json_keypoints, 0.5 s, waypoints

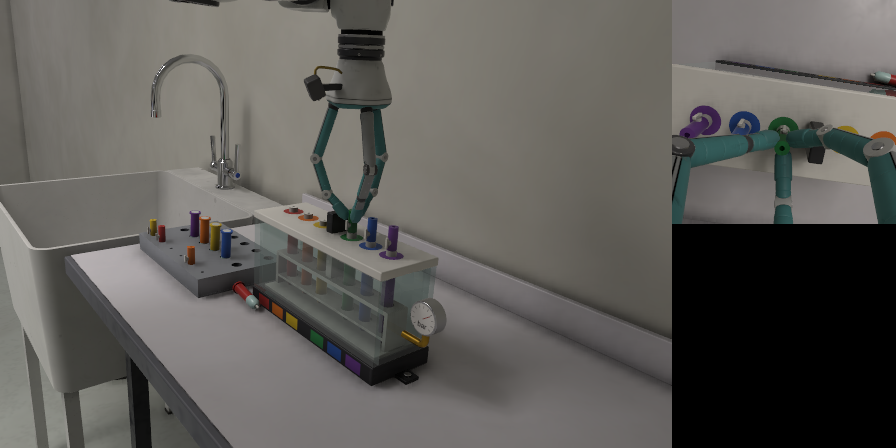R 505 -476 193, 1 -1 -100, 59 80 0, 7, tips 0 -11 198, 8 4 198, -8 4 198. Base. Camera -109 -895 411, 77 56 -30, 60 -80 5
{"arm": {"points": [504.2, -474.3, 312.8, 497.5, -486.4, 192.8, 513.5, -464.7, 192.8], "thumb": [0.0, -11.1, 198.3], "index": [8.1, 4.1, 198.3], "middle": [-8.5, 4.1, 197.8]}, "base": [0.0, 0.0, 0.000]}

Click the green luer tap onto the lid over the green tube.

{"arm": {"points": [505.6, -472.0, 296.2, 500.0, -483.0, 176.4, 511.7, -466.8, 176.1], "thumb": [0.0, 2.4, 193.4], "index": [-6.5, -6.9, 191.4], "middle": [4.5, -7.1, 191.7]}, "base": [0.0, 0.1, 0.000]}
